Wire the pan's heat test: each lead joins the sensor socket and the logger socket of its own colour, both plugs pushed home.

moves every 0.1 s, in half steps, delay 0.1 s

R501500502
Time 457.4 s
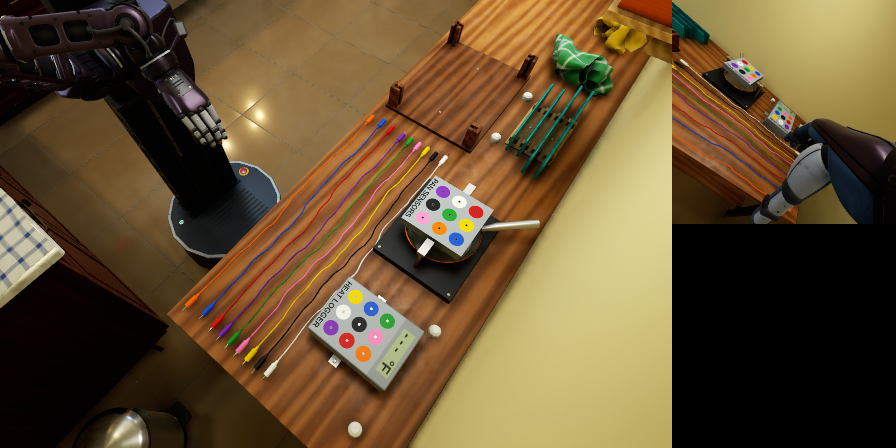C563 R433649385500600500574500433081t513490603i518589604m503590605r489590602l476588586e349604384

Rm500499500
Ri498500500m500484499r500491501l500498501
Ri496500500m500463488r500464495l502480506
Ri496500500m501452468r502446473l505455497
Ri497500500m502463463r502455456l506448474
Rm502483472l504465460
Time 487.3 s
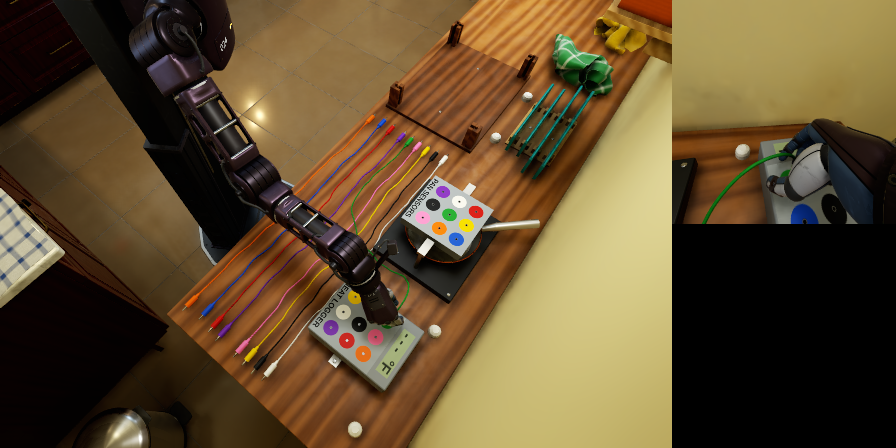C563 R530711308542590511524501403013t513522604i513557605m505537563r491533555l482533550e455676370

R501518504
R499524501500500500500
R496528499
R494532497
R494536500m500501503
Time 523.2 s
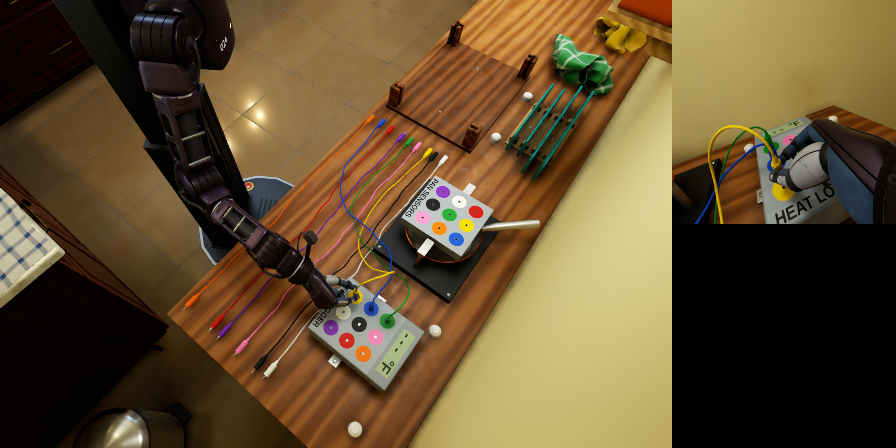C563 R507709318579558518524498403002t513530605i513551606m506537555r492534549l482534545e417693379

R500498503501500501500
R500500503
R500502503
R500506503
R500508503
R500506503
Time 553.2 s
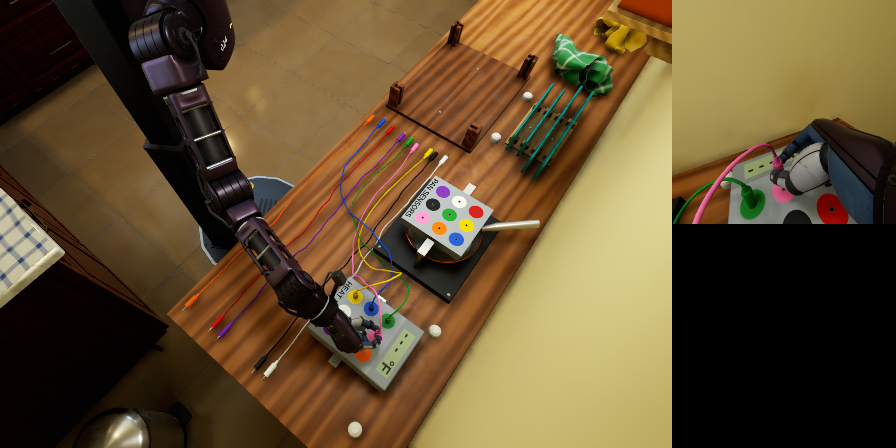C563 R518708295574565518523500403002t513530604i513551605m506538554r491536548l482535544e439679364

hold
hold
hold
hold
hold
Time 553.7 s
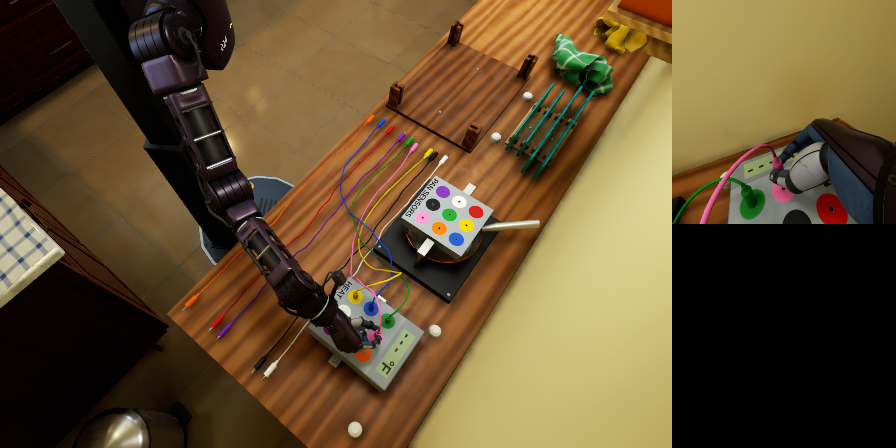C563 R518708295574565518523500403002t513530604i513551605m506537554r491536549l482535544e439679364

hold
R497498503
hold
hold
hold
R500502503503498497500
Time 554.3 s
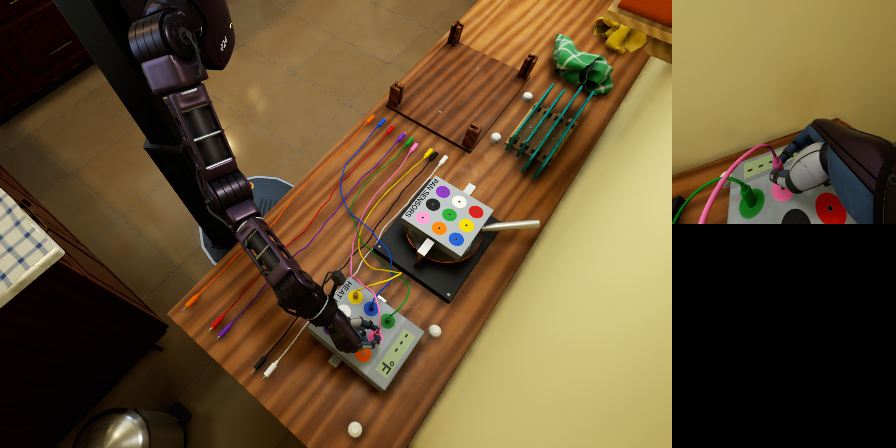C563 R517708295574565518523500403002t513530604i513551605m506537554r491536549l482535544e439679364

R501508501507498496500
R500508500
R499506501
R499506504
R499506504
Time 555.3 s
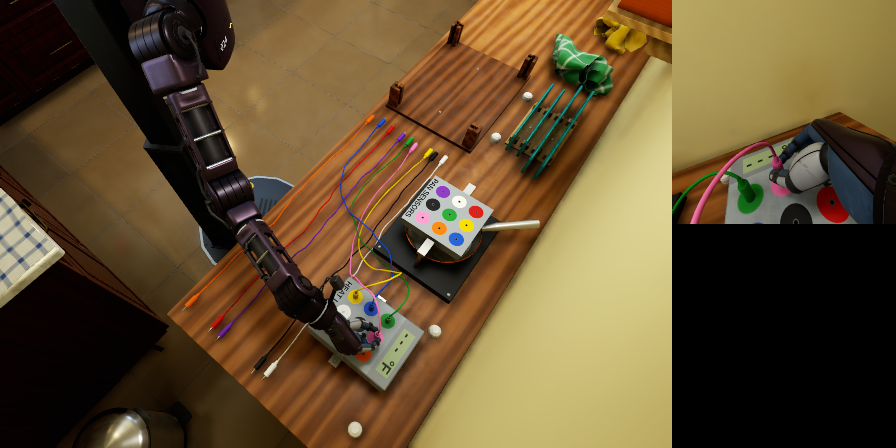C563 R518711295575563520524503403002t513530604i513551605m506537554r491536549l482535544e440678363

Rt499508497i501493498
Rt499510497i501491498m500500499r500500499l500500499
Rt500510496i502489496
Rt500511496i502488496
Rt500512495i502486495r500500499
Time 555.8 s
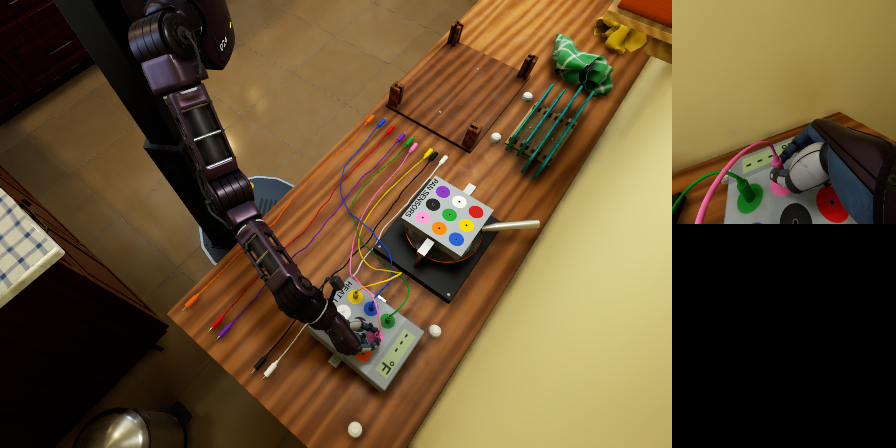C563 R518712295575563520524503403001t513531604i513551605m506537554r492536548l482535544e440678363

Rt501519492i503481492
R500502503t502522490i504478490
R500506503m499500499
R500510503
R501514504t501521491
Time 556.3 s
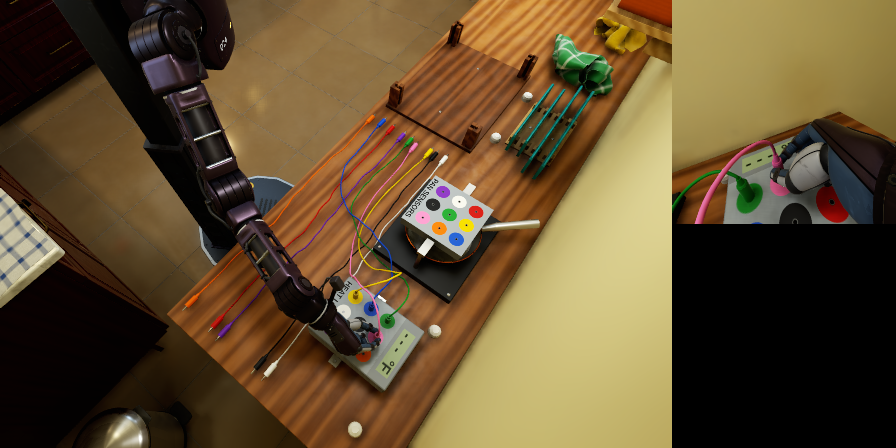C563 R518712295575563520524503403000t514531604i514551605m505537553r492536547l482535543e440678363

R501516504
R501516504
R500516503
R501516504
hold
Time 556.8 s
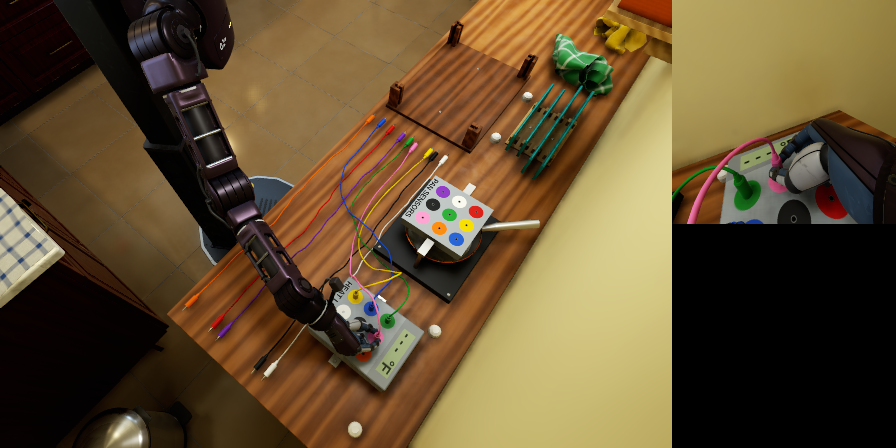C563 R517714295575563520524502403000t515531604i515550605m505537553r492536547l482535543e441678363

hold
hold
R501502504
R501490504t498516493i502483493
R501490504t499506498i500494498
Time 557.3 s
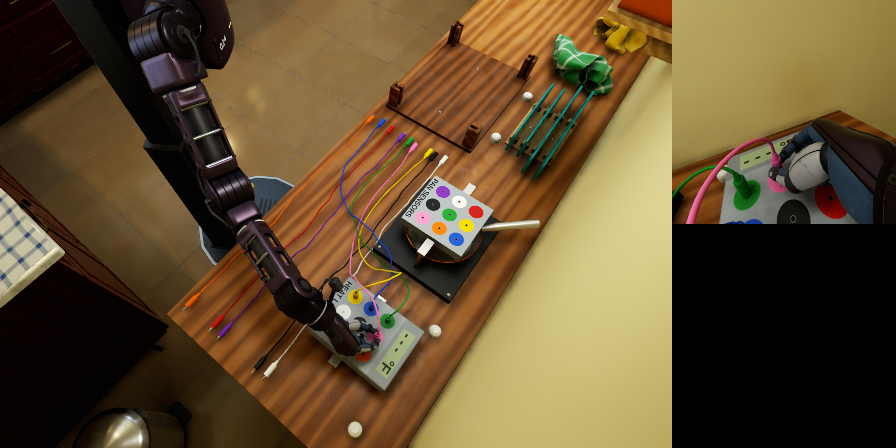C563 R517713295575563520524502403000t515531604i515551605m505537553r492536547l482535543e440678363

R500492503t502499500i500501500
Rt502497500i499503500
Rt502495500i500505500
Rt500493500i499505500m500499504r500500501l500500501
Rt498494501m500499506r500498505l500499505
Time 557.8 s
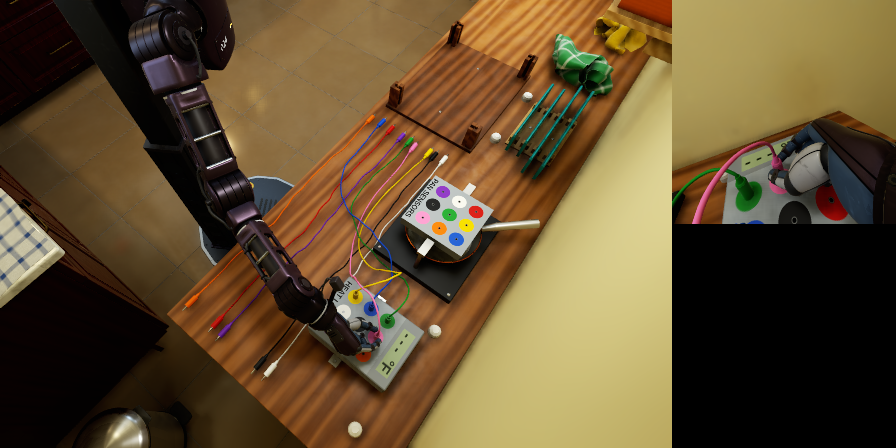C563 R517712295575563520524503403007t515527604i515555605m505537553r492536547l482535543e440678363

Ri499501500m500498506r500499504
R500498503i499500500m500500505l500499502
R504496504497500506500m500501504r500500502l500500501
R510492507496500513500m500501503l500500501
R514490508495500520500
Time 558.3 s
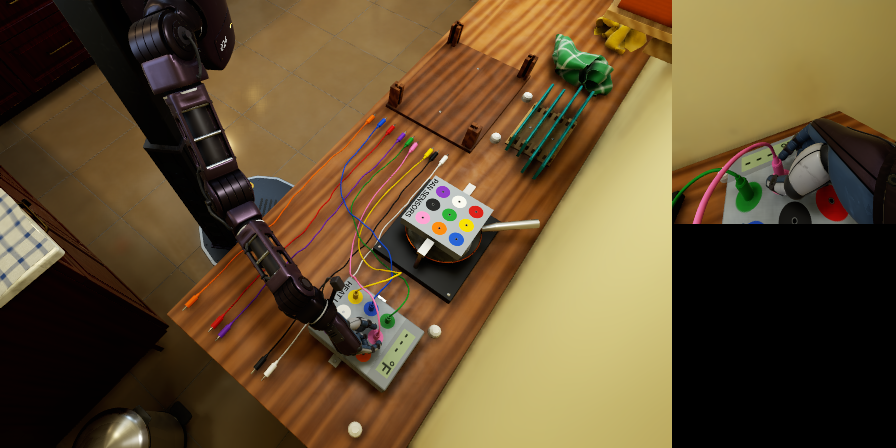C563 R518712295573566520524502403013t513522605i513557605m505536561r492534552l481533547e441678363

R517488511492500526500r500500502
R517488514491500530500l501500501
R520490517489498531500r500500502
R517492517491498530500
R513494515492500526500
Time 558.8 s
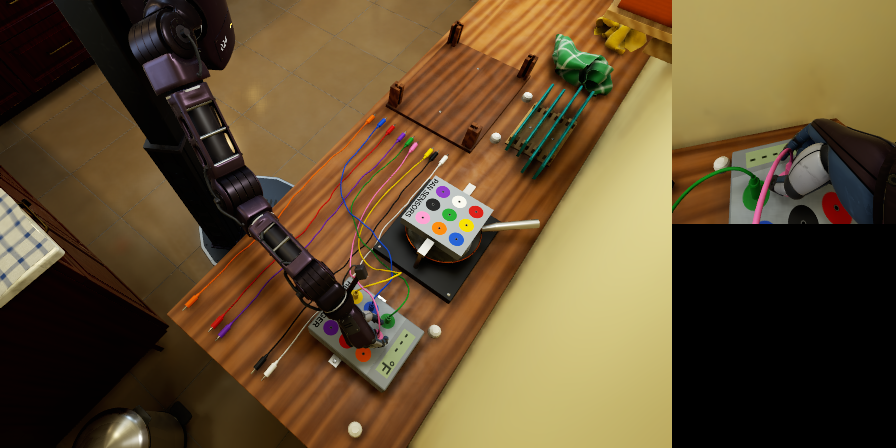C563 R522710298554583514524501403013t513522605i513557605m505536562r492534555l482533549e447675364

R512494514493500519500l500499501
R512496514495500514500
R509502511t499500500
R503512508
R501520504
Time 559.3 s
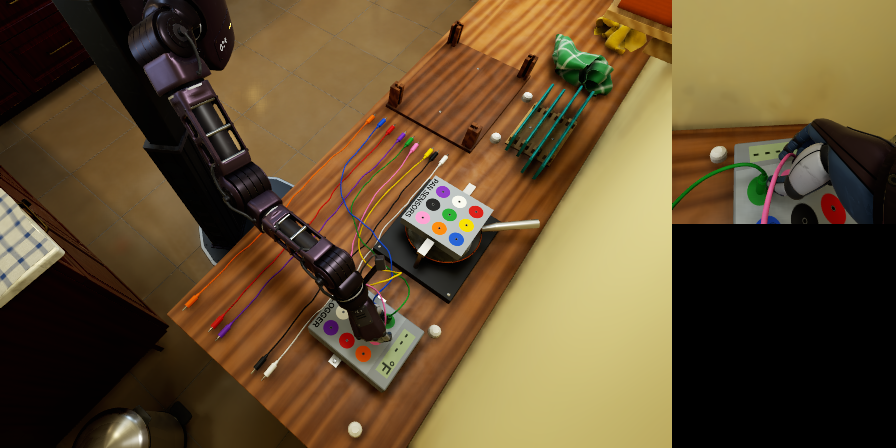C563 R524711299542590510523500403013t512522605i513557605m505537562r492534555l482533550e450674364

R499528501t500500499
R497532500m500500501
R496540499501500501500
R496542499503500503500t501500500
R499536501
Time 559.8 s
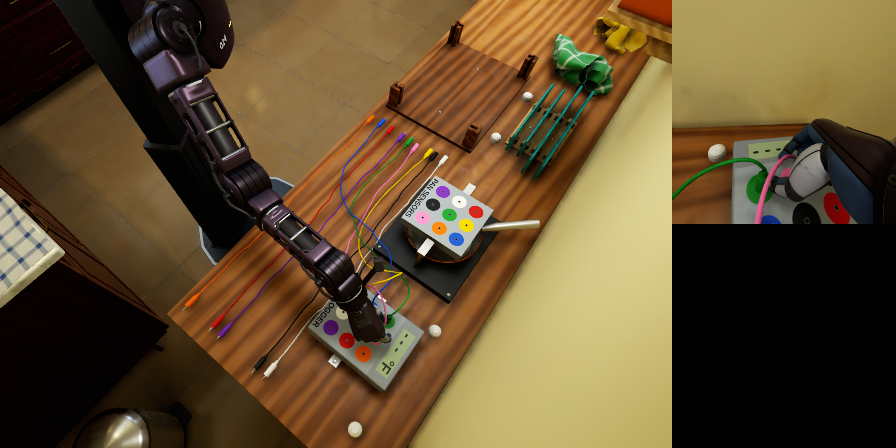C563 R523714298542590508524498403012t512522604i513557605m505536557r492534555l482532550e451673364

Rm500501506
R500534506m500502507
hold
Rm500502508
Rm500502509
Rm500502510
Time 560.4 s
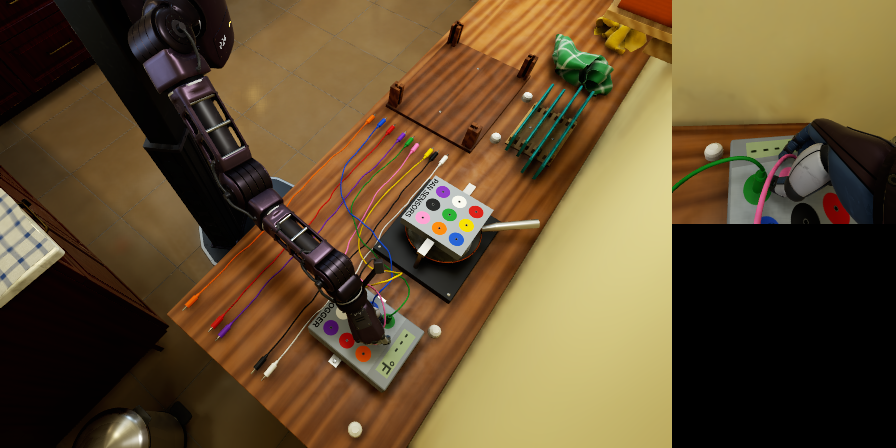C563 R523714298542591508523497403012t512522604i513557605m505536557r492534555l482532550e451673364

R500530506
R500514506m500502511
R497494503
R491478492504498501500m499502510
R478468482499496504500
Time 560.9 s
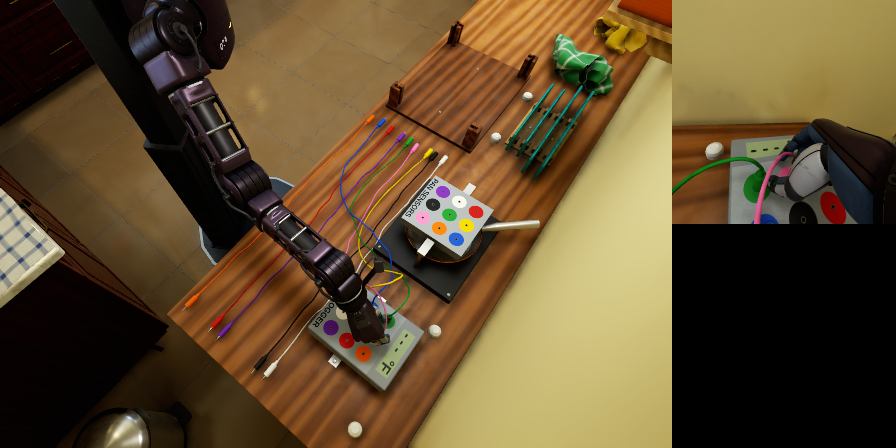C563 R522711298540591509524499403012t512522604i513557605m506537566r492534555l482532550e450673363

R466468484493490510500m499501504
R456476491489486517500m500499496
R446486495483484523500m500499493
R441498498482484527500i499499500m500499493
R439506497482484527500t500504500i500495499l500500499
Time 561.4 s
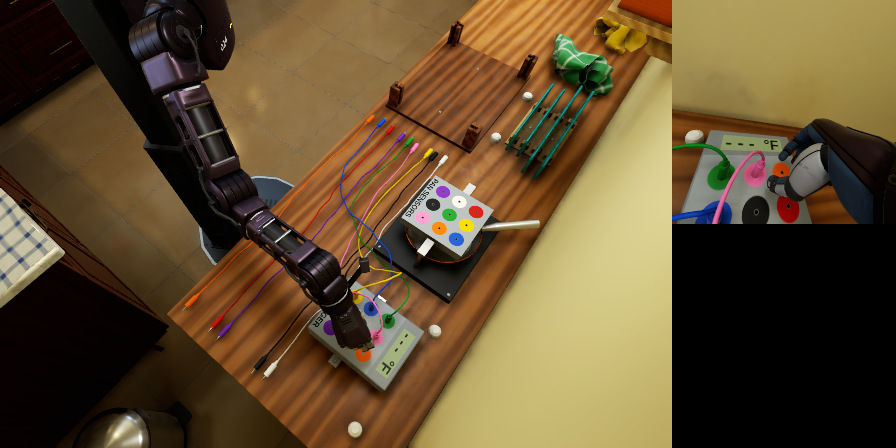C563 R510707294523597502536493407013t512522604i513557605m505537564r492534555l482532550e440675359

R441510498482484527500t500502500i500498500l501500500
R441512501482482527500t501504499i501495499m500500499e443504487
R439514503482482527500t500499500i500501500
R438516501482484527500t500504499i500496499
R441516501484484529500t501508498i501492498m500500497r500500498l500500498
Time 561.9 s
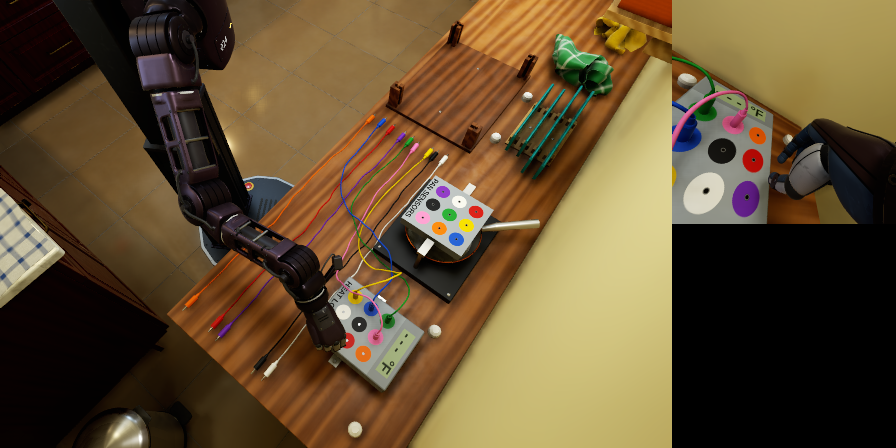C563 R493711293499599487552489415008t513525604i513553605m505537562r492534555l483532550e426676357

R441516501484482529500t501512497i502488497
R441518501482482527500t500497501i499504501m500500501r500500501l500501500
R441518501482484527500m500500502l500500501
R441518501482484527500
R439520500482484527500
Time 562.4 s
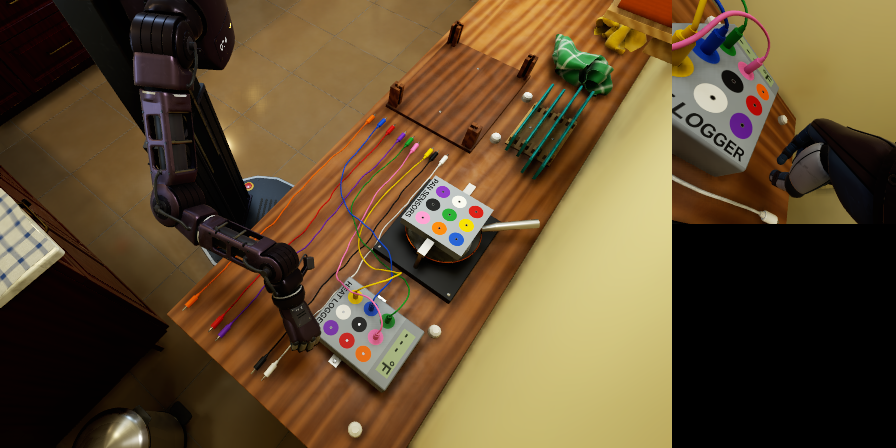C563 R476715292478592469567492426007t513526604i513553605m505537562r492534556l482533550e411676356

R442520500482484527500
R445520497483484526500
R448522494485484524500
R452520490485486521500
R457520489489490517500
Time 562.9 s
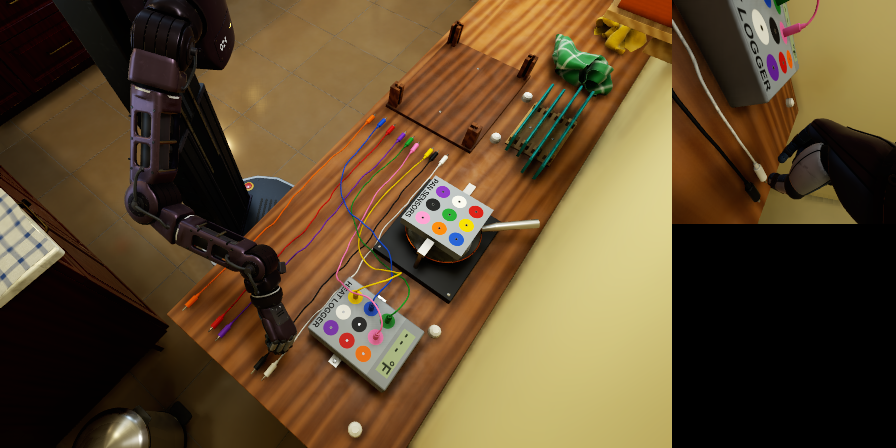C563 R461720290464580452578498438008t513525604i513554605m505537562r492534556l482533550e400674357

R466520486493494510500
R474516483
R488510489
R497502497
hold
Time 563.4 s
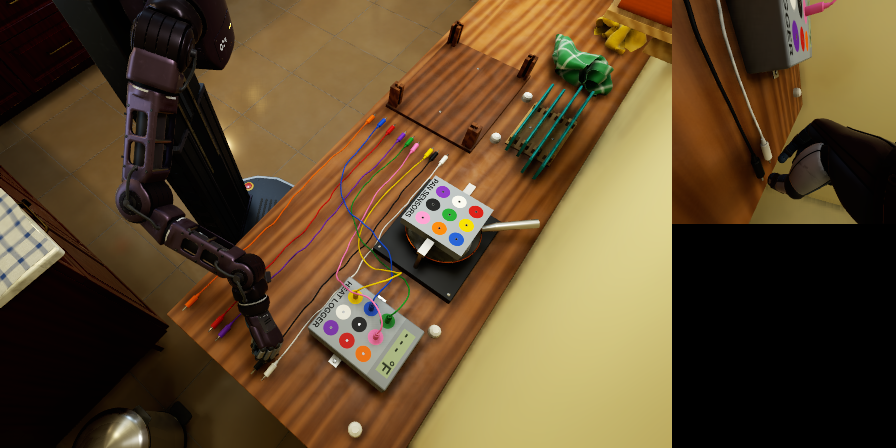C563 R455724286462577449580499440008t513525604i513554605m505537562r492534556l482533550e398674357

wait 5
R501500501
hold
R501500501
hold
hold
R499514499501504501500
R497528494500506503500
R499532496
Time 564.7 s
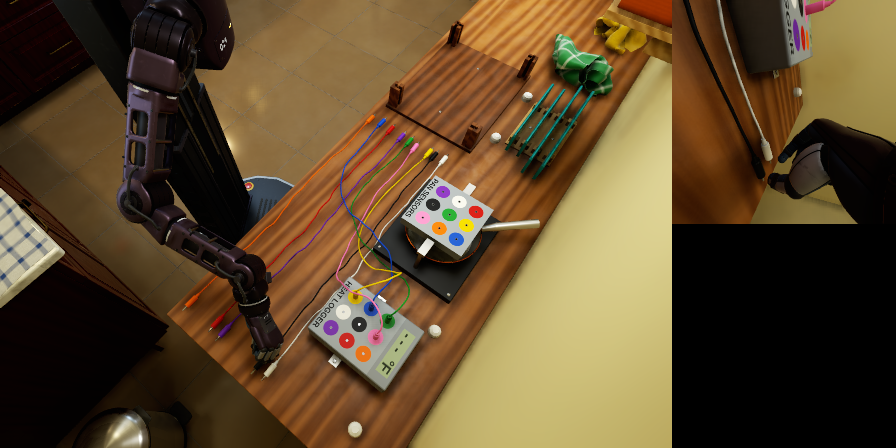C563 R455726286460577450579500438008t513525604i513554605m505537562r492534556l482533550e400675357

R500530500
R499522501
R499516501
hold
hold
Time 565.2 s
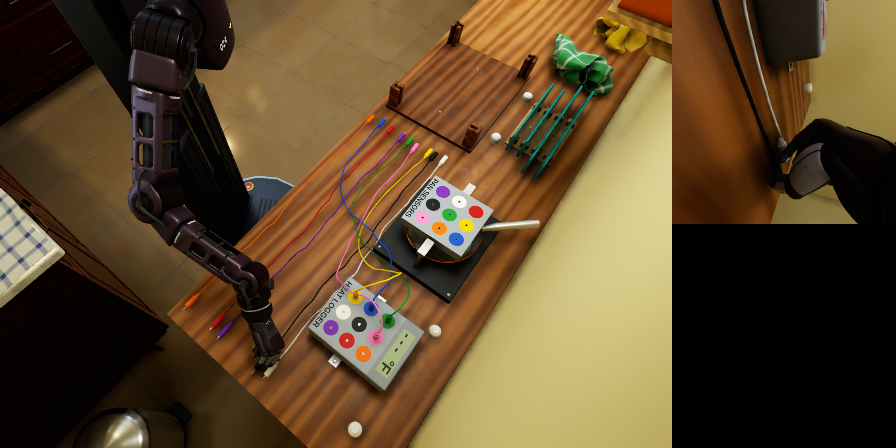C563 R455732285459576450578500438008t513525604i513554605m505537562r492534556l482533550e402677359

R501502501t500504500i501496500
hold
Rt500504500i500496500
Rt500504500i501494500
Rt500504500
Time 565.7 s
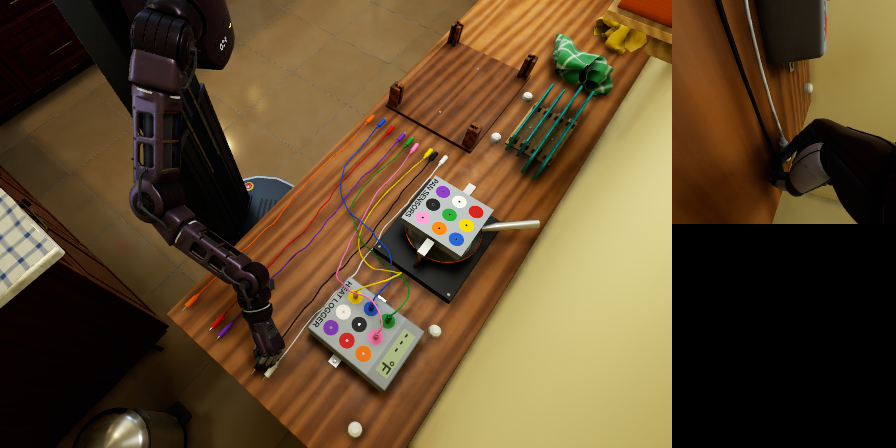C563 R455732285460576449578500438004t513528604i513552606m505537562r492534556l482533550e402677359

Rt500501500i500497499
Rt501506498i502492497m500500499r500500499
Rt501511496i502487495m500500497r500500497l500500498
R500500503t502513495i503485494l501500498
R499494504t501513496m500500497
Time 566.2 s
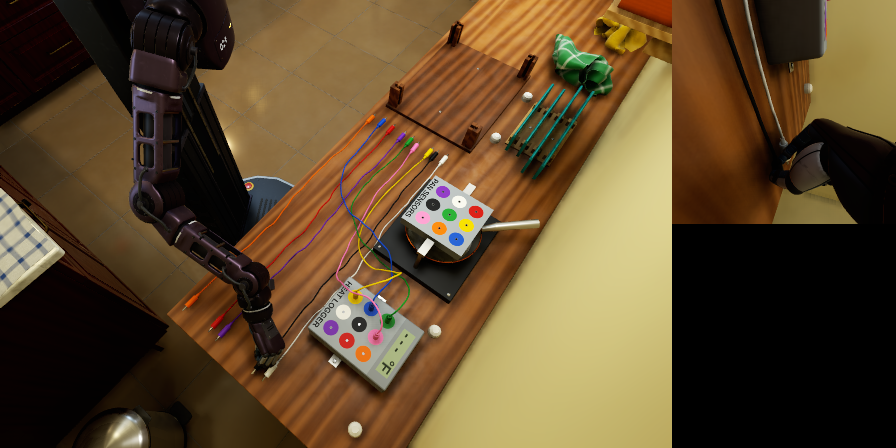C563 R455732285460576449578500438002t513530604i513550606m505537560r492534554l482533549e402677359

R500482503m500500497r500500498l501500498
R501468501t501509497i501490497r500500498
R500460500t501506498i500494498m500500497r500500498l500500498
R500472503r500500498l500500498
R500488503m500500498r500500498l500501499
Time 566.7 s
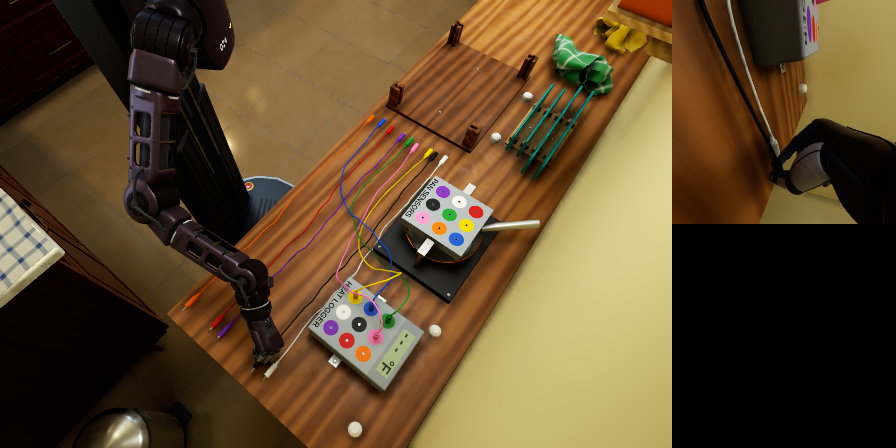C563 R455726285460576450578500438002t513529604i513550605m505537556r492534551l483533546e400675357

Rr500501498
hold
R503496503
R510480504503502497500
R520460508506504491500
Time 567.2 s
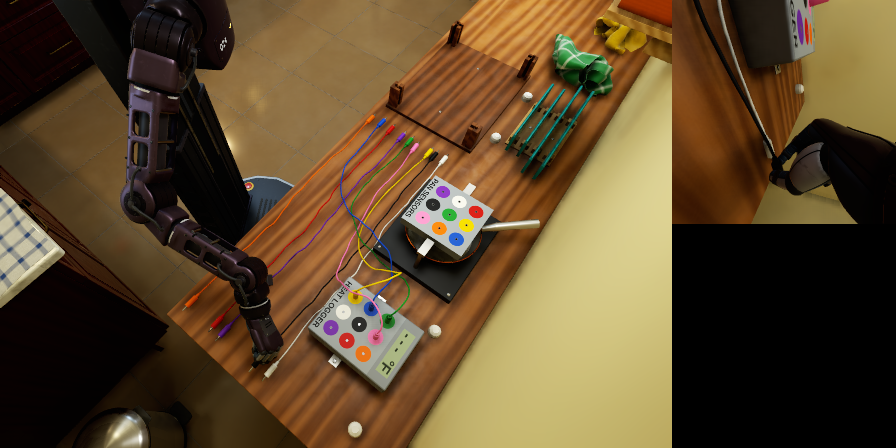C563 R456724285460577451578500437003t513529604i513550605m505537555r492535549l482534545e400674357

R524452509510506484500e497484486
R526454511514508477500e497486486
R526456511518510473500
R530454512521512470500
R533454515519512469500
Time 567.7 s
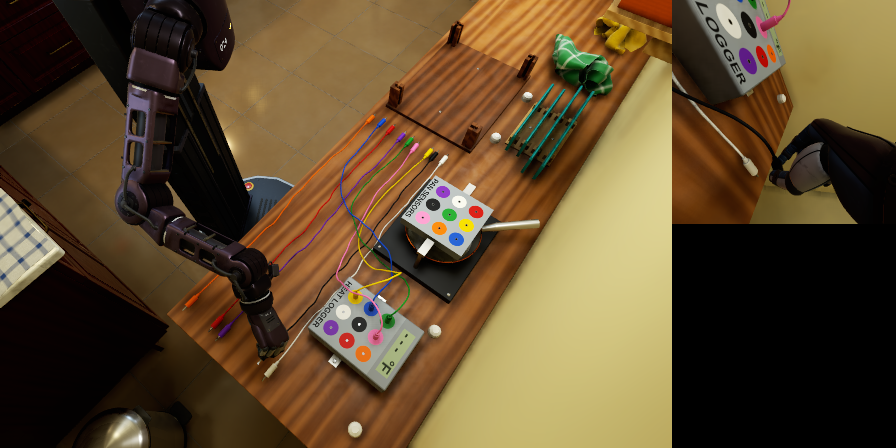C563 R463712288475590465572493431003t513529604i513550605m505537555r492535549l482534545e399671354

R533458515519512469500
R534462516519512469500
R536462518521512470500
R537464519521512470500
R537468519519512469500
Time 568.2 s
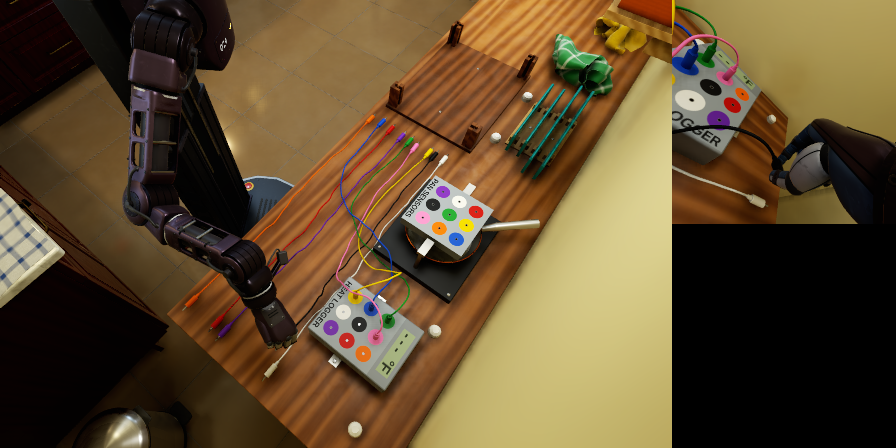C563 R473702293499599484561488421003t513529604i513550605m505537555r492535549l482534545e403673354

R539470521519512469500
R540470522519512469500
R540472522519512469500
R540476522521512470500
R541478520519512471500
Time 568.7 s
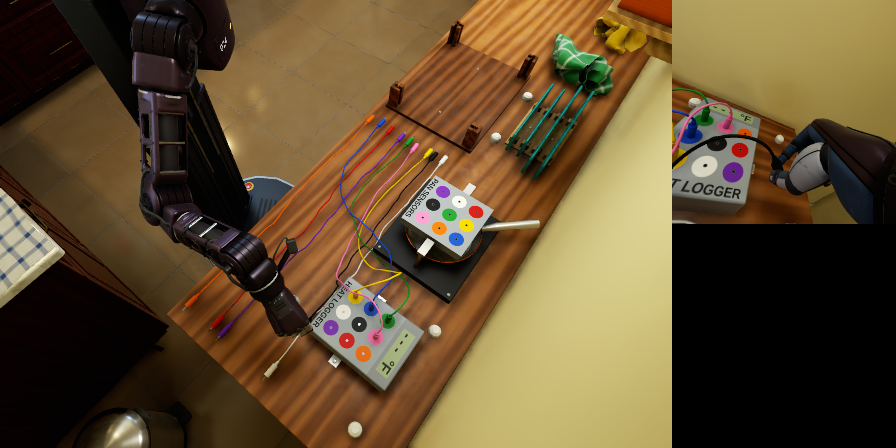C563 R484695299527596501547487413003t513529604i513550605m505537555r492535549l482534545e410677357

R544482520519512469500
R548488519519512469500
R548496516519512469500
R547510509519512469500
R543524505519512469500
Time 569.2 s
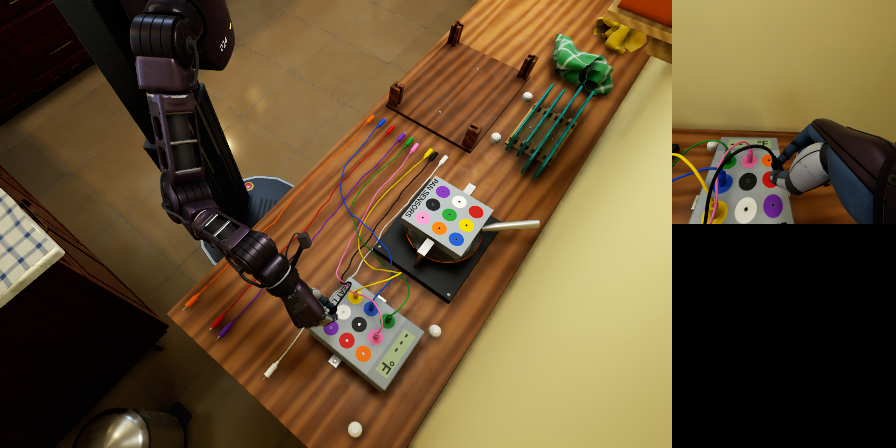C563 R498693303554583513534492406003t513529604i513550605m505537555r492535549l482534545e419682362

R537534499518512470500
R530542495516512471500
R524542495515510476500
R521542498514508480500
R518538501507506487500
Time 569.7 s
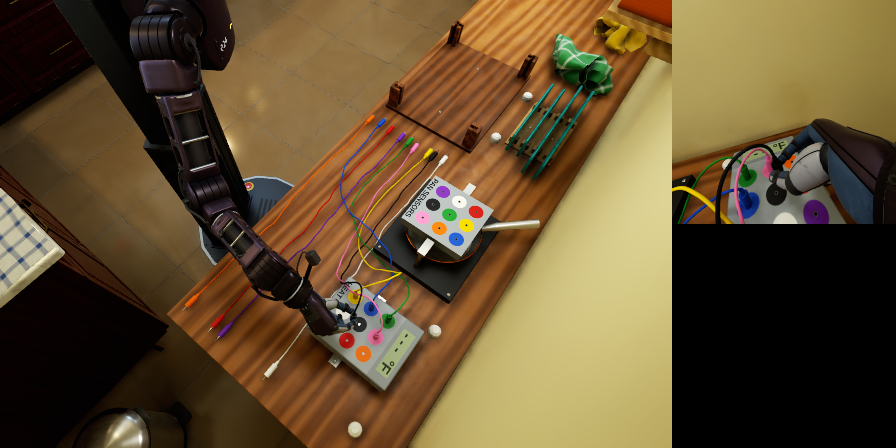C563 R506703302573565519524500403003t513529604i513550605m505537555r492535549l482534545e426686368

R517534503
R509518503
R503506503500500500500
Rt502507498i501495499
hold
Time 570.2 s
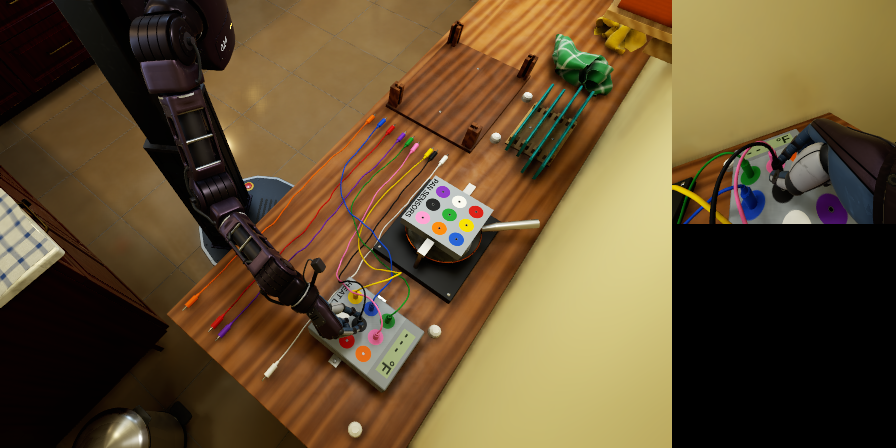C563 R509708302575563518523501403003t513529604i513550605m505537555r492535549l482534545e428687369

hold
hold
R499498501
hold
hold
hold
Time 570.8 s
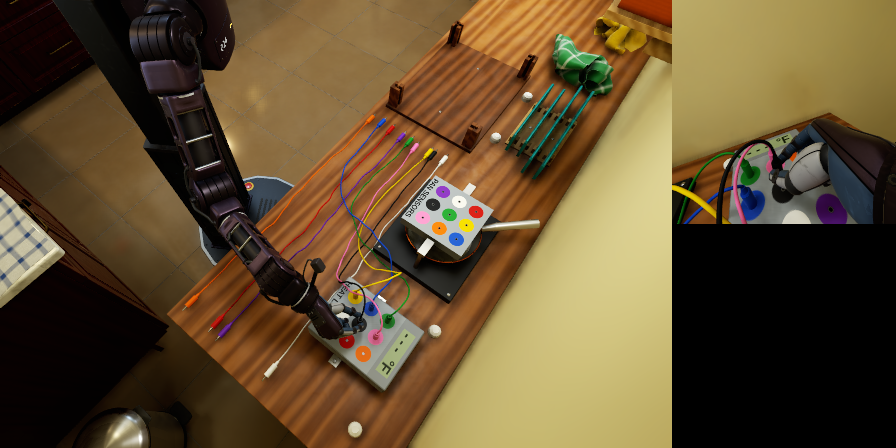C563 R509708302575563518523501403002t514529604i514551606m505537555r492535549l482534545e428687369

R500506503497498503500
R501512504496498504500
R500510503t500506498i500493498m500500501
R500506503499500501500
R500506503
R500506503
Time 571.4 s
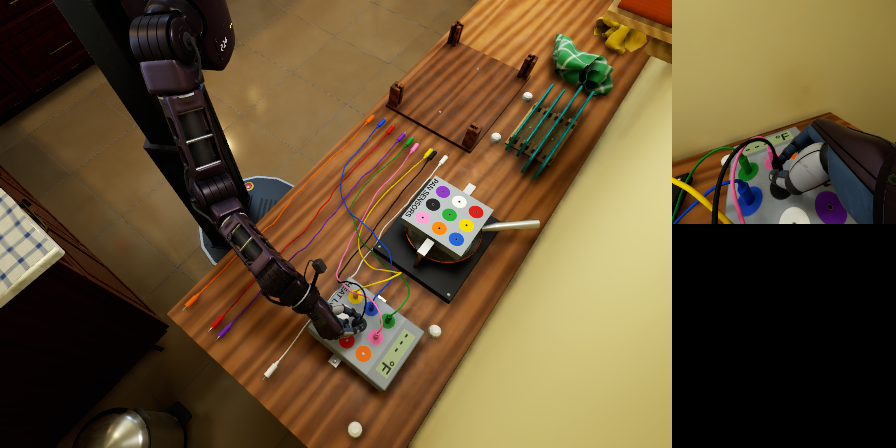C563 R509710302573565518524499403002t513529604i513551606m505537556r492535549l482534545e428687369

R500506503
R500506503
R500506503
hold
Rt500507498i501492497m500500499l500501499
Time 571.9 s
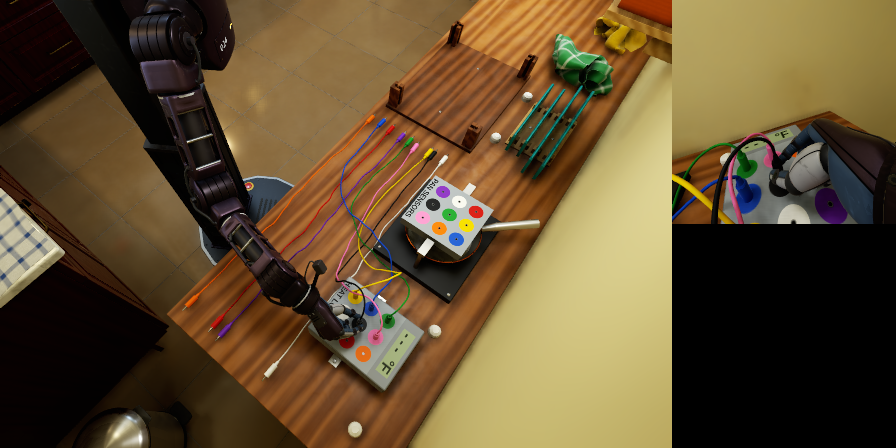C563 R509712302574565517524499403002t514529604i513550606m505537556r492535549l482534545e428687369

Rt500508498i502490497r499501499
Rt500510497i502489496m500500498
R500502503t500512496i502488496r500501498l500501499
Rt500515494i502485494
R500506503t502522491i504478490l500500499
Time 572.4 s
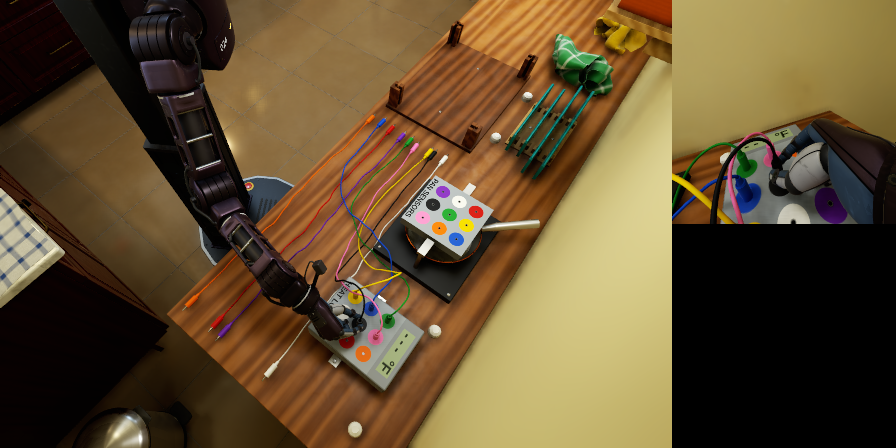C563 R509712302574565518524499403002t514529604i513550605m505537554r492536548l482535544e428687369

R500508503t502523490m500500499
R500512503i504477489
R500514503
R501514504
R503510503
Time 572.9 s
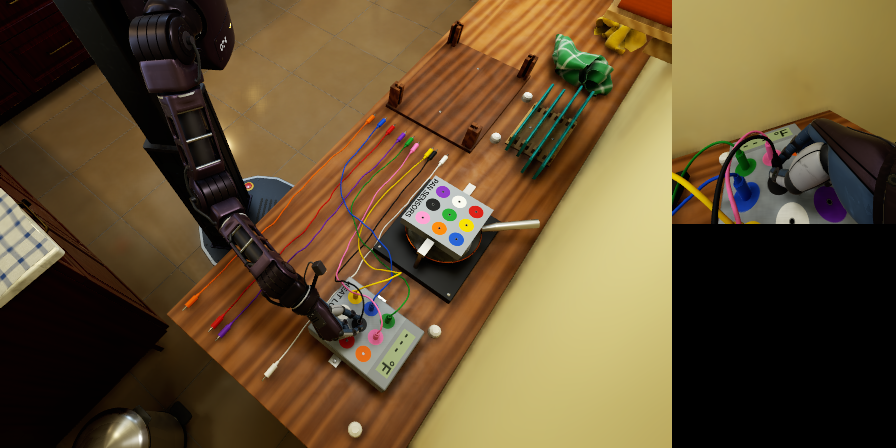C563 R508713302574565517524499403000t515531604i515550606m505537553r492536547l482535543e428687369

hold
Rt500521491
R501508504
hold
hold
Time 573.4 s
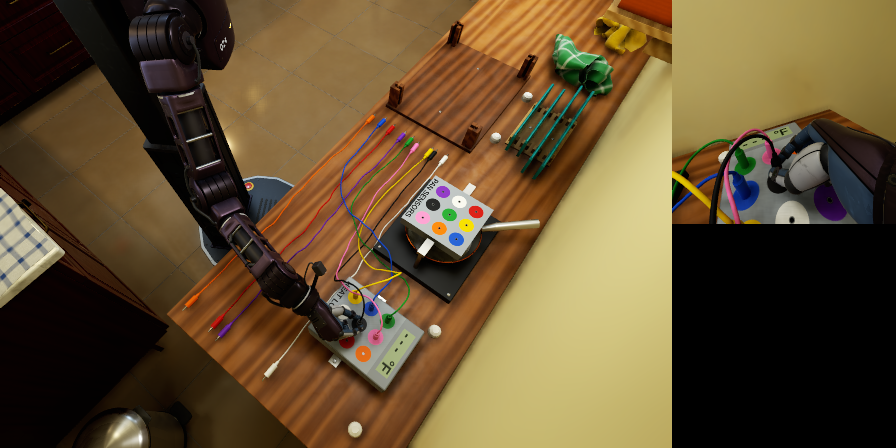C563 R508713302574565517524499403000t515531604i515550606m505537553r492536547l482535543e428687369

R500500503
R500494503t499516493i501482492
Rt500506498i500494498
Rt501499500i501501500
Rt502497500i501503500
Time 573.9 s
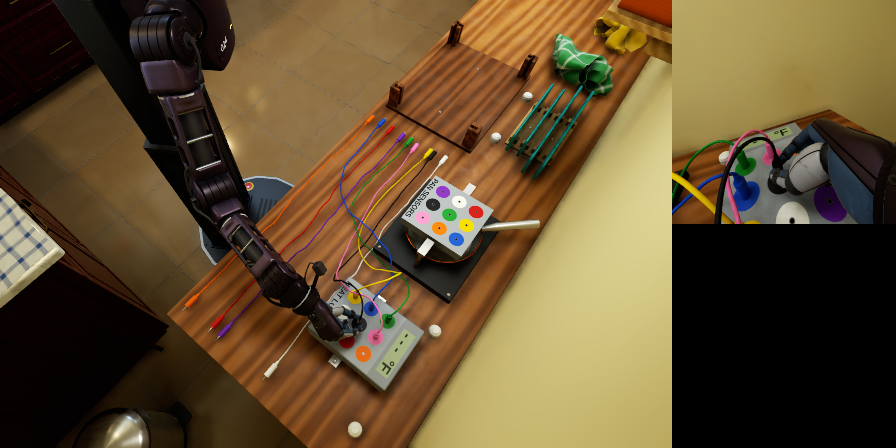C563 R508713302574565518524499403002t514529604i514551606m505537553r492536547l482535543e428687369

Rt501495500i501505500
Rt500493500i500506500m500499504r500500501l500500501
Rt498494501i499504500m500500505r500498505l500498505
Rm500501506r500499504
R501496501m500500505l500499502
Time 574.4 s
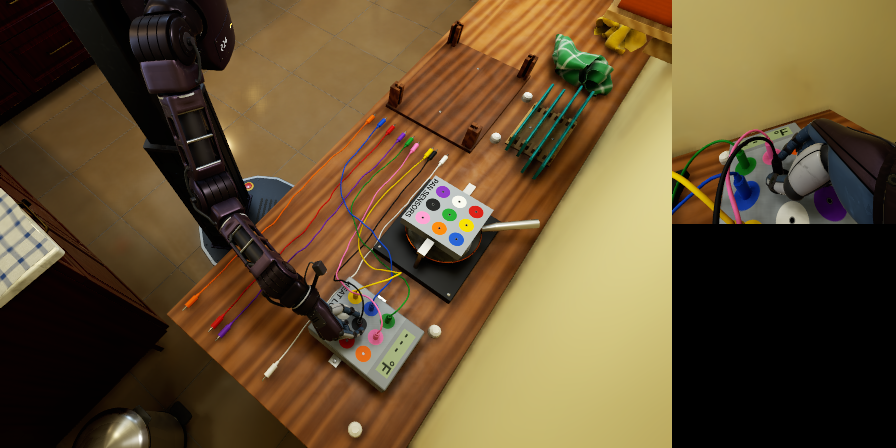C563 R508713302573565518524499403013t514522605i513557606m505537558r492534551l482533547e428687370

R506494503497500506500t499500500i499500500m500500504r500500502l501500501
R510492507496500513500m500499503l501500501
R514490508496500518500l501499502
R517490511496500524500r500500502l500500501
R519490512493500530500l500500502
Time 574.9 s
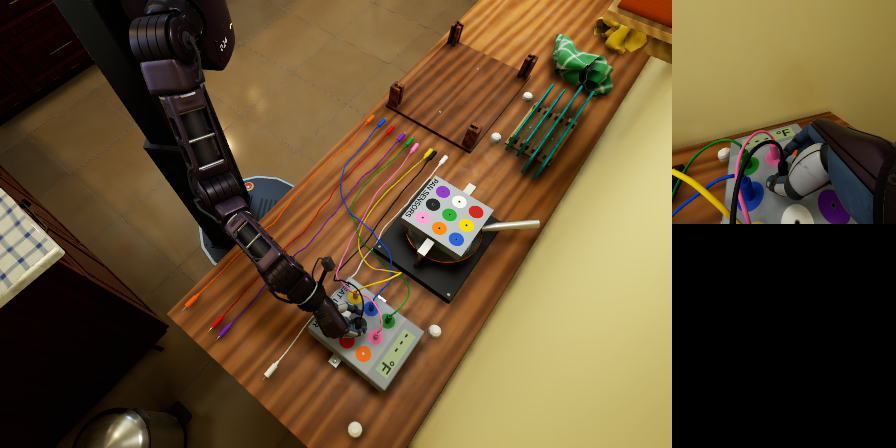C563 R511711303564575516524500403013t513522605i513557606m505536562r492534553l482533549e432686369

R521488515492500531500
R519490515493500530500r500500501
R516494515495500526500
R512496514495500520500r500499501
R510496513496500516500
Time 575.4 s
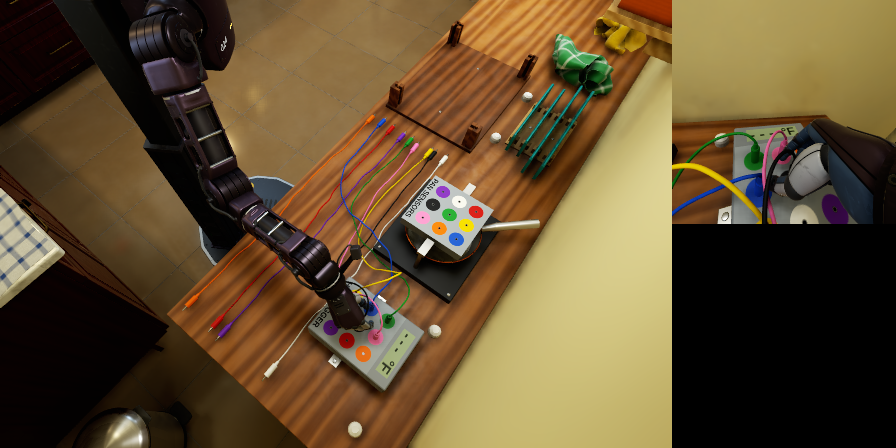C563 R514710306544589511524500403013t513522605i513557606m505537562r492534555l482533550e439683368

R507504510
R506512508
R501520504
R500526500m499500500
R497534497m499500502
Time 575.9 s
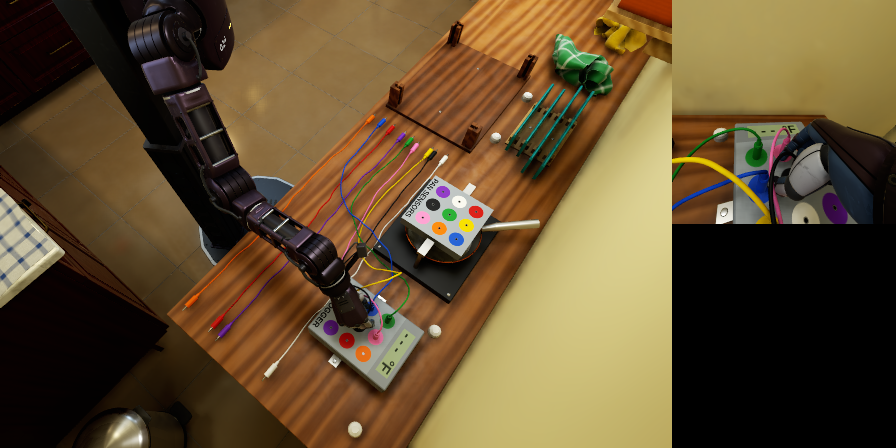C563 R515712306541591509524499403013t512522605i513557606m505536559r492533555l482533550e440682368

R497542497m499501503
R497544500m500500504
R499542504m500501507
Rm500499507
R502534507
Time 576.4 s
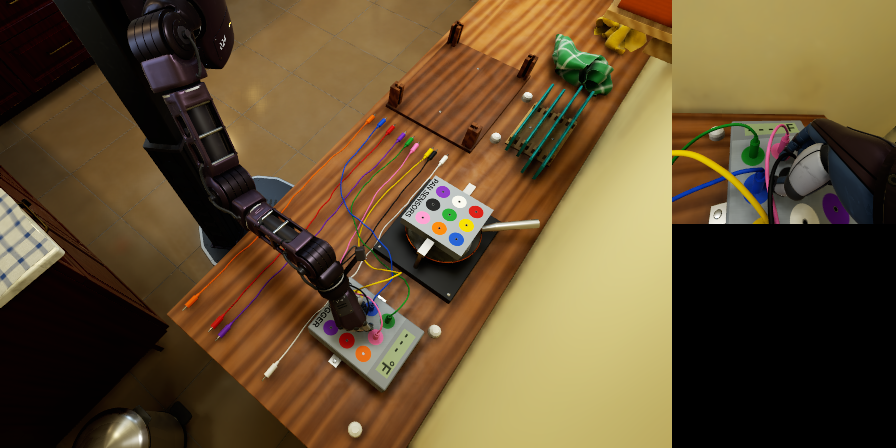C563 R514714305541591508524498403012t513522605i513557606m505535557r492533555l482533550e440682368

Rm500500508
hold
Rm500501509
Rm501501510
R502532507
R502514507m500502510
R499494504m499503510
R493480493503498503500m499504509
R486470483499496504500m500504507
